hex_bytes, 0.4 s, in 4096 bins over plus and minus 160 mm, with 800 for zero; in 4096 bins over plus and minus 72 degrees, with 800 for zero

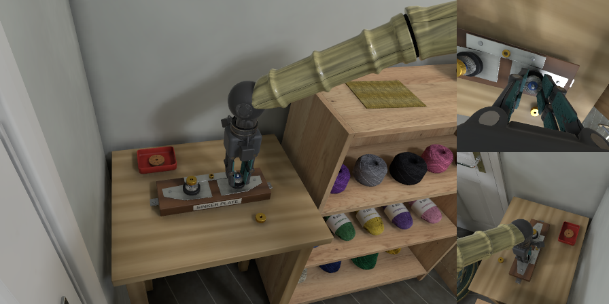R 72 619 617, 0 100 1, 97 0 24, 28. Base. Camera 1512, 5 66 75, 100 -7 0

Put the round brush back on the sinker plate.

7F780482A7FD7FD8019C9800800800
